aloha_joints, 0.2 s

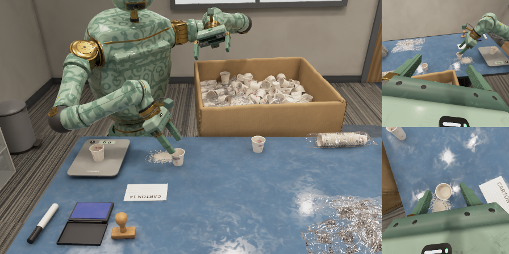R joints 70 44 -43 105 -148 98 -19, 623 -204 86, 45 31 -84, 57 -82 0, 70. L joints 109 62 -69 140 81 -57 -136, 496 93 297, 64 -67 -37, -77 -57 -29, 110. Torso joints 181. Camera 1376 -778 691, -66 57 -50, 67 75 -3
[1.908, 1.076, -1.210, 2.439, 1.407, -0.995, -2.381, 1.00, 1.220, 0.763, -0.754, 1.838, -2.575, 1.712, -0.336, 0.64, 0.181]

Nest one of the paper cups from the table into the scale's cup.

[1.908, 1.075, -1.210, 2.440, 1.407, -0.996, -2.380, 1.00, 1.204, 0.766, -0.757, 1.858, -2.573, 1.709, -0.330, 0.64, 0.181]
